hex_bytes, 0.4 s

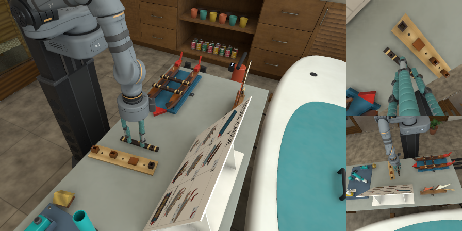R -120 645 557, -1 100 0, -35 0 -94, 47. Base. Camera 685, 2 68 73, 100 -2 0

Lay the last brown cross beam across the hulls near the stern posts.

7FB8039208047F77FFFFC800800800
